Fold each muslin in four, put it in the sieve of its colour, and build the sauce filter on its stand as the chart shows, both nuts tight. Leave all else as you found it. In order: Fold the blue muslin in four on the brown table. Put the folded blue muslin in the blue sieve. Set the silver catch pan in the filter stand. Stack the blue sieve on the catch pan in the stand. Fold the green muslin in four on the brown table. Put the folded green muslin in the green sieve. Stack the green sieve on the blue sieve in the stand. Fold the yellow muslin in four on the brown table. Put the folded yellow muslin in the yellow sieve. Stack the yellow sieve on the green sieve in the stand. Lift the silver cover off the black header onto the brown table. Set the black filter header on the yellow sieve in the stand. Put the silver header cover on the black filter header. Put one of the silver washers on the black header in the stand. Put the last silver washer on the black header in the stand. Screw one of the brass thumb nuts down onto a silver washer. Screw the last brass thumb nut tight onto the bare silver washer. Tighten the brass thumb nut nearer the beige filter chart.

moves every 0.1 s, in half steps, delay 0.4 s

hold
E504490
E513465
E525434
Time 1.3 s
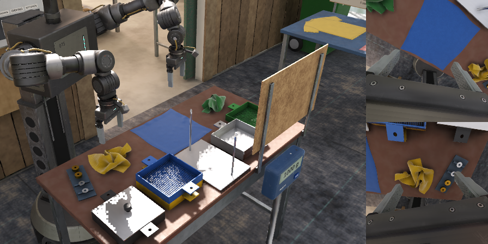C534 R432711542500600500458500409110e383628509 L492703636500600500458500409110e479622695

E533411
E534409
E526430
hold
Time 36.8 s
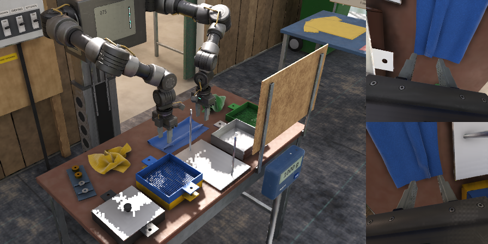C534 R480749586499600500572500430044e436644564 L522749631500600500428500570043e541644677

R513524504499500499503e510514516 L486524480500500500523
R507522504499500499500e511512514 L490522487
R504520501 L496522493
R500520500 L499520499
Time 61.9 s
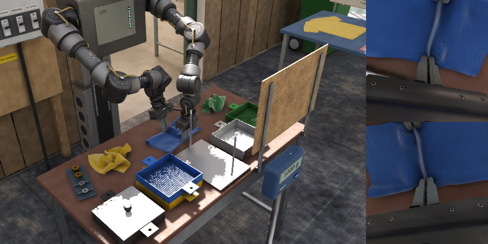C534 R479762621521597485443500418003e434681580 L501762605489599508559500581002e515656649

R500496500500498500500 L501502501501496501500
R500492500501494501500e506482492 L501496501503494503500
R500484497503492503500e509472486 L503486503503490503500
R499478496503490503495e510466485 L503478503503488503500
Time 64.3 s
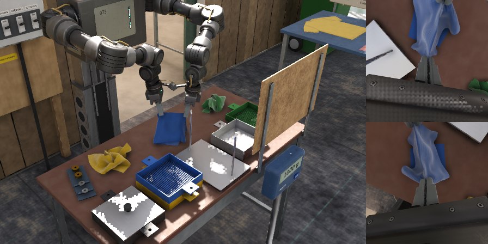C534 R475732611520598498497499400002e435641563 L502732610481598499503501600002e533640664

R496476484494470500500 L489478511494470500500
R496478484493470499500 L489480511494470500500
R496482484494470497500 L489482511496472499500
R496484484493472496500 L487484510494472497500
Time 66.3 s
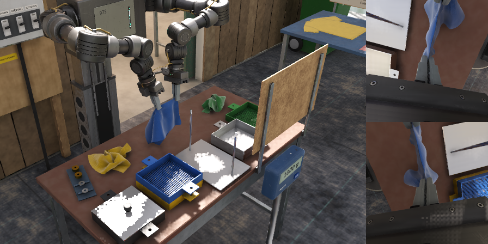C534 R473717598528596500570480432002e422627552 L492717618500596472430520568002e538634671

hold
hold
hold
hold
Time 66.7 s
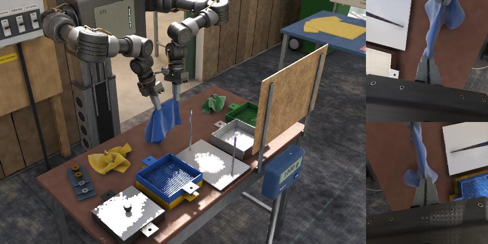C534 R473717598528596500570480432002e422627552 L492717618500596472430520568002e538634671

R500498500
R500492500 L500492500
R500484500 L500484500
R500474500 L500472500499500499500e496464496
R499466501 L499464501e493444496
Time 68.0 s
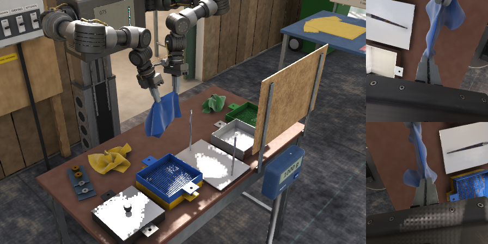C534 R473707598528596499570479432002e421619552 L492707618501596472430521568002e537622671

hold
B502500497
B508500487
B518500470
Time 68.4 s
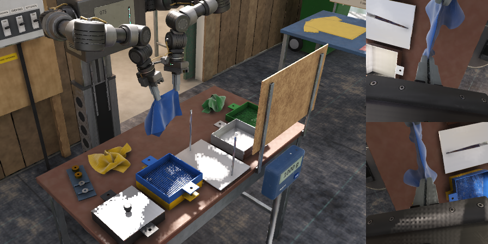C534 R473705598528596499570479432002e421618552 L492705618501596472430521568002e537621672

R500502494 L500502494 B529499452
L500504489501500499500 B537498439
R499504489502502501500 B542497432
B542497433
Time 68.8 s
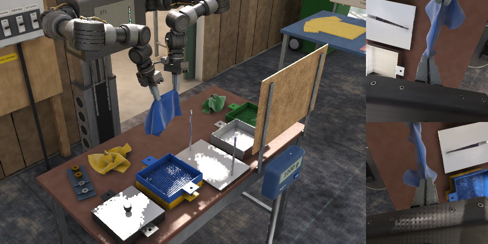C534 R472705597528596499569479431002e420618551 L492705616501596472431521569002e538621669

B540498436
B534498446
B526499458
B515499476
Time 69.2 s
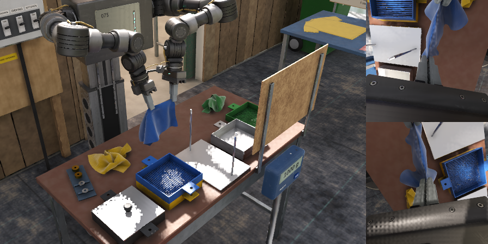C534 R466706575527596494557479420002e407618539 L488706591496596472443521580002e542621636

R502498505 L502498505
hold
hold
hold
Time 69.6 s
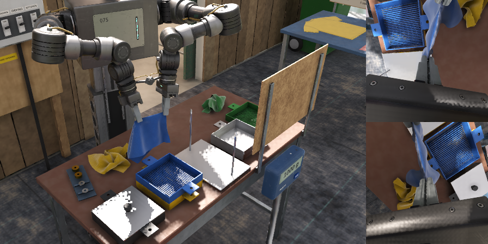C534 R456705555526596490543479412002e392618530 L481706567492596473457521588002e541620603

hold
hold
hold
hold
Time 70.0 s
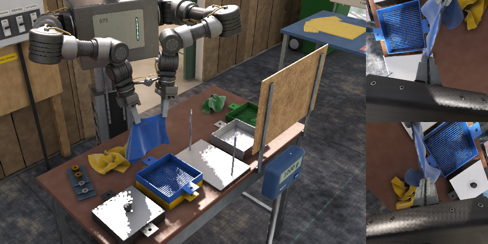C534 R456705554526596489542479412002e391618529 L480705566492596473458521588002e541621600

hold
hold
hold
hold
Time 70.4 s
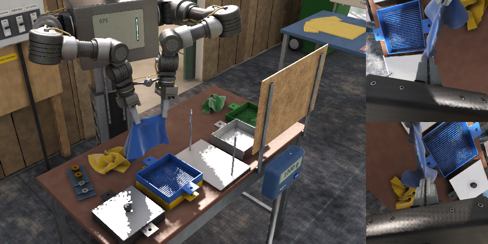C534 R456705553526596490542479412002e391618529 L480706565492596473458521588002e541621600

hold
hold
hold
hold
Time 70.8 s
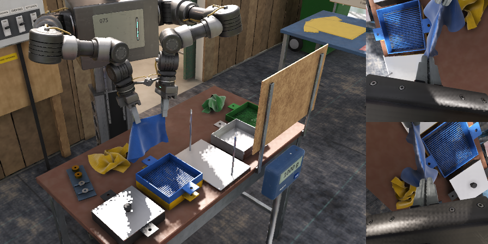C534 R456705554526596490542479412002e391618529 L480705565492596473458521588002e541621600

hold
hold
hold
hold
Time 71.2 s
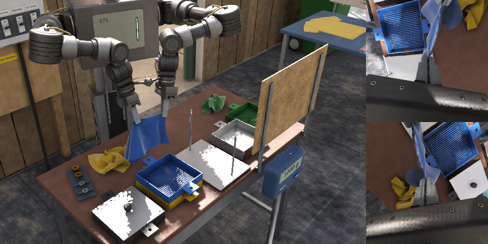C534 R456705554526596490542479412002e391618529 L480705565492596473458521588002e541621600

hold
hold
hold
hold
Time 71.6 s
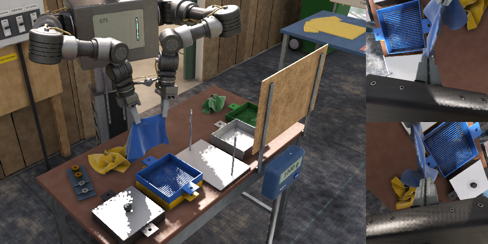C534 R456705554526596490542479412002e391618529 L480705565492596473458521588002e541621600

hold
hold
hold
hold
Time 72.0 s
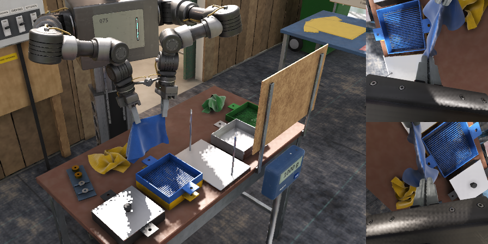C534 R456705554526596490542479412002e391618529 L480705565492596473458521588002e541621600

hold
hold
hold
hold
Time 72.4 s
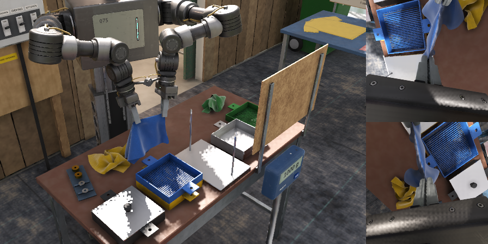C534 R456705554526596490542479412002e391618529 L480705565492596473458521588002e541621600

hold
hold
hold
hold
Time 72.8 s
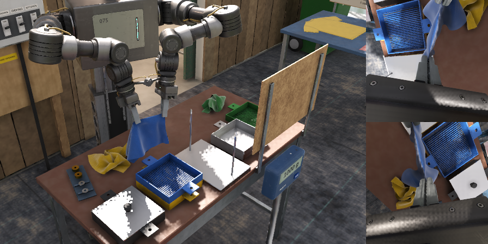C534 R456705554526596490542479412002e391618529 L480705565492596473458521588002e541621600

hold
hold
hold
hold
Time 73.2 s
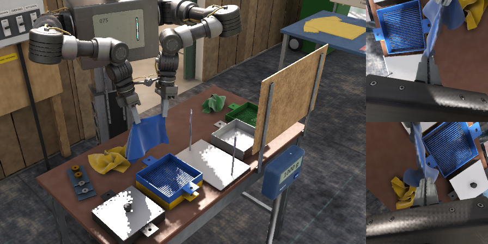C534 R456705554526596490542479412002e391618529 L480705565492596473458521588002e541621600

hold
hold
hold
hold
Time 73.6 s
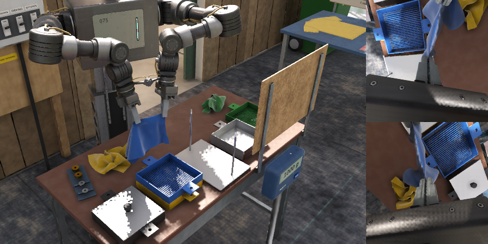C534 R456705554526596490542479412002e391618529 L480705565492596473458521588002e541621600

hold
R503500493500498500500 L503500495500498500500
R508500484 L506500487
R514500471500496500500 L511500477500496500500
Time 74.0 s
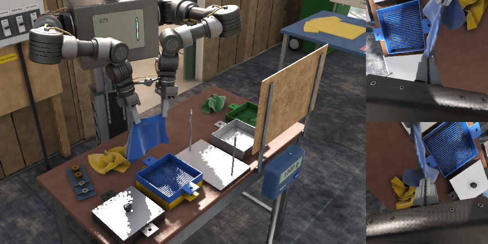C534 R456705554526596490542479412002e391618529 L480705565492596473458521588002e541621600

R519500465498494499500 L516500470498494499500
R521500461498492499500 L518500467498492499500
R521500461498492499500 L517500468498492499500
R521500461499492497500 L517500468498492499500
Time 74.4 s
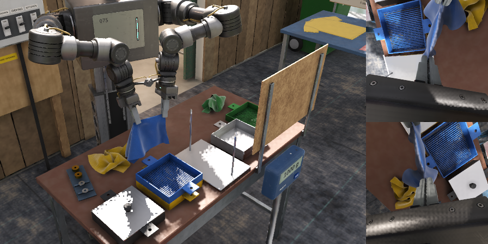C534 R456705553526596490543479412002e391618529 L481705564492596473457521588002e541621600

R523502462499492497500 L517502468498492499500
R523502462498492499500 L517502468498492499500
R523502460498492499500 L519502469498492499500
R523502462498492499500 L521500470498492499500
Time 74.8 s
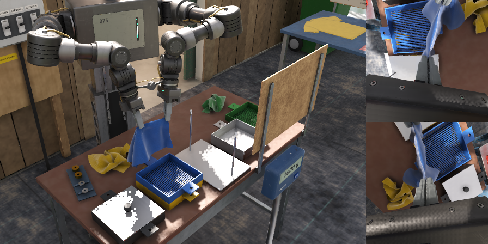C534 R460705545526596490547479414002e390619528 L484705558494596472453522586002e541621600

R524502465498492499500 L521502470498492499500
R524502465498492499500e512498503 L519502469498492499500
R525502466498492499500 L521502470498492499500
R526502464499492497500 L521502470498492499500
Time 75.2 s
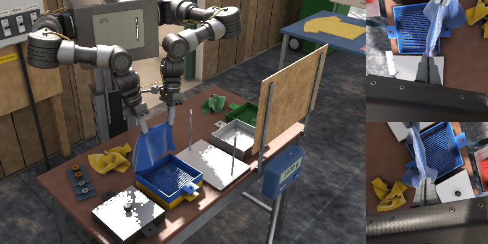C534 R465706537528596491551478417002e390621528 L487706552496596471449523583002e541622600

R525502466498492499500 L523502471500492500500
R527502466498492499500 L523504471500492500500e496494498
R529502467498492499500 L523502471498492499500e496494498
R531504464500494500500 L525504470498492499500
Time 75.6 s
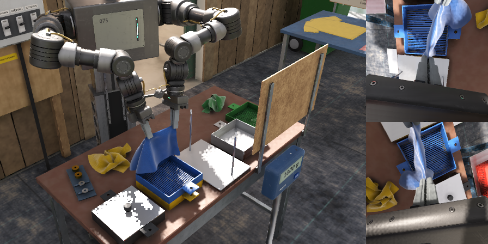C534 R469706530529596492556477420002e392621528 L491706546498595470444524580002e541623600

R534506461500494500500 L528504469500492500500
R535508459500494500500 L532508466500494500500
R537510460498494499500 L530508465500494500500
R537510460498494499500 L530512465500494500500
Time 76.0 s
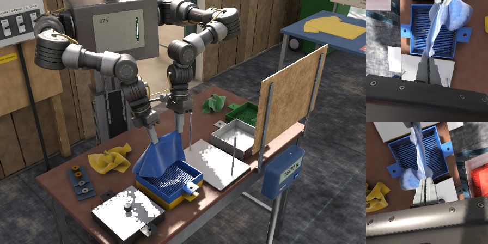C534 R475707524529595493560476424002e396622529 L496707540499595470440524576002e540623599

R534510461498492499500 L529512467498492499500
R530512465500492500500 L527512471498492499500
R527514471500494500500 L524512474498492499500
R525514476500494500500 L519514478500494500500
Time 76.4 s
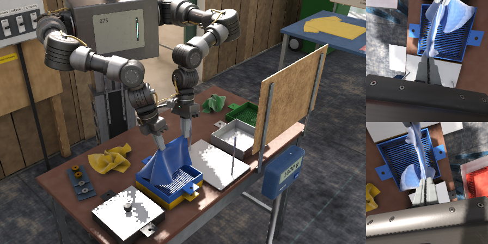C534 R482709516530595495563476426002e403624532 L502708534501595470437524574002e539625598

R518514482498494499500 L516516485500494500500
R510516489498494499500 L508516493500494500500
R504518495 L504518497
R500522500 L500520500
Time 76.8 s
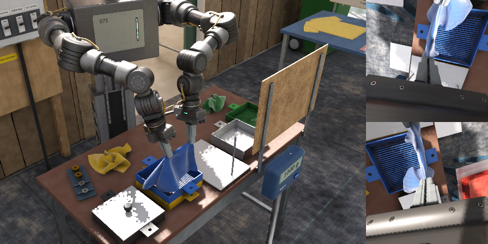C534 R488711509530595497567477429002e412628536 L507711527503595470433524570002e538627597

R497526501 L499524502
R496530503 L496530503
R496530505 L496532505
R496526505 L496526505
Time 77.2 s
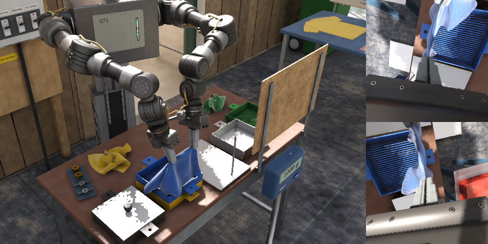C534 R491714506530595497569476432002e417631538 L509714525503595470431524568002e537630596

R496520505 L496520505
R496510503 L496510503
hold
R499500502
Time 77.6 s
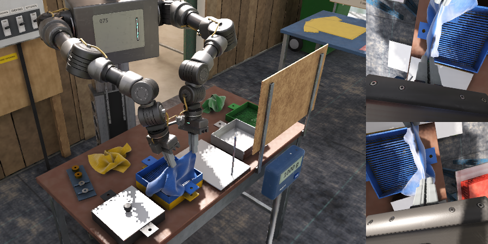C534 R490720506530595497569476432002e417635538 L509720526504595470431524568002e536633596

hold
hold
hold
hold
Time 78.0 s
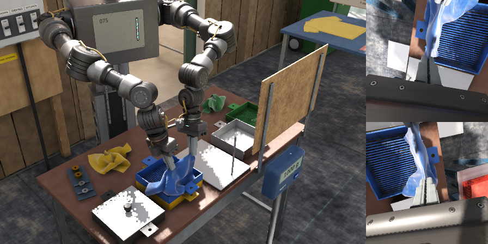C534 R489723507530595497569476432002e416636538 L508723526504595470431524568002e536635596

R500486500 L499486502
R500472500499498497500 L501472503497500496500
R501454503495498496500 L501454503495500496500e505460504
R500444504494500495500e473456487 L500446504495498493500e505458504
R501438507495500493500e473452487 L499440506495498493500e504460506
R498442508496500494500 L497444510495500493500e504460506
R497450510496498494500 L497448510494500495500e504464506
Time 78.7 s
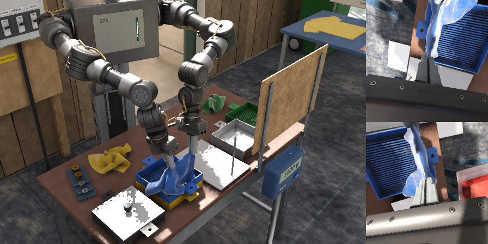C534 R490720507531595497569475432002e415635537 L509720526504595469431525568002e537634596

R497452510494500495500 L497452510495500496500
R493456514495504496500 L494456513495504496500
R489458519497508496500 L490458515497508496500
R481460526499508497500 L487462523497510496500
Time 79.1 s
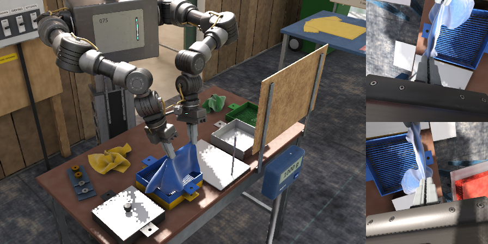C534 R490709508535594493568470433002e410626535 L508709528508593466432531566002e538626597

R476462533498510499500 L481462526498510499500
R470466539498510499500 L476466531498510499500
R466472544498510499500 L476470533499510497500
R466476544499510497500 L475478534499510497500
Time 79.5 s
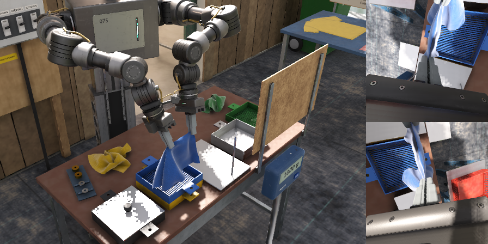C534 R488700511537592490566466433002e404621533 L507700530510592462434535567002e539620599

R466484544498510499500 L473484534498510499500
R468490540498510499500 L474490532498512499500
R469494541500512500500e483484499 L476494533500512500500
R469496541500512500500e487484500 L476496533500512500500e500484504
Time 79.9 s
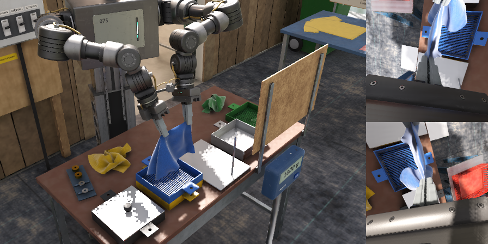C534 R483694518538592486561464429002e397615531 L503694536509591460440537571002e541615602

R469498543500510500500e490486502 L473496534500510500500e496474505
R466498544500510500500 L472498535500510500500e491468505
R466496544500510500500 L472498535502510501500e494476504
R466496544502512501500 L472498535502512501500e496484503
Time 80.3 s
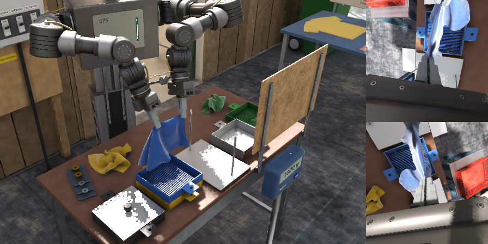C534 R476691526537591482555463425002e392613530 L498691542507591459445538575002e542613603

R468500544502510501500 L471498537500512500500
R467500546500510500500 L471498537500512500500
R468500544500510500500 L469498536500510500500
R470498539499510502500 L473500529500508500500
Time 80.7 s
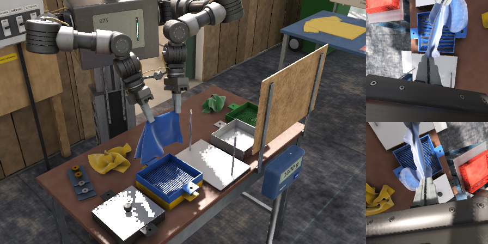C534 R470690535536591479549462421002e390610530 L493691549504591459451538578002e541608604

R478498527 L481500522500506500500
R488500516500504500500 L489500513
L497500505500502500500
hold
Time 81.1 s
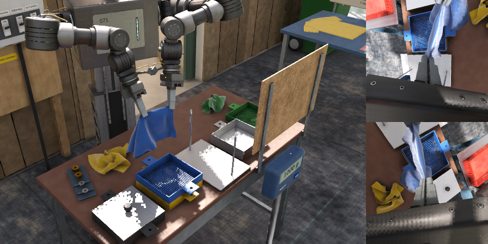C534 R463690543535591477543463418002e390608531 L487690556500591458457538582002e540606604

hold
hold
B499500502
B493500512
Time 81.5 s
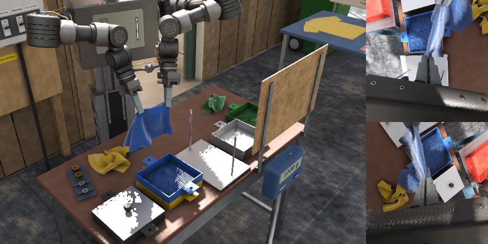C534 R460690547534591475540463417002e391606531 L485690559499591458459538583002e539606603

B483500528
L504498506 B472499543
R502494513 B464499551
B459498558
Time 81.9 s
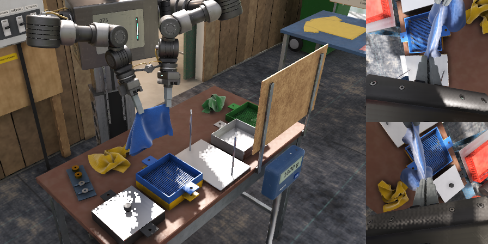C534 R461690547534591476541463417002e391606532 L485690559499591458459538583002e540606604

B458498562
R497500498 L497498498 B460499560
B465499551
B474500540
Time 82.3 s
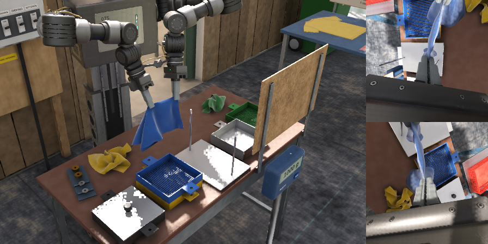C534 R471691562536591481551463422002e403607538 L493691577504591459449537577002e541606629

L500502497 B485500523
R500502494 L500502494
L500504489
hold
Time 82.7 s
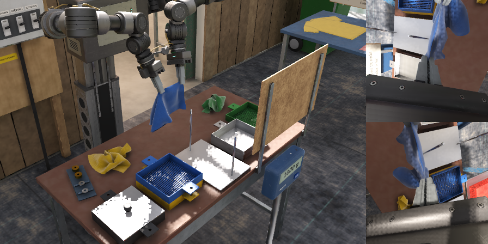C534 R478690588540591487564462433002e417606552 L498690607512591460436538567002e537606666

hold
L500498506500500500500
hold
hold
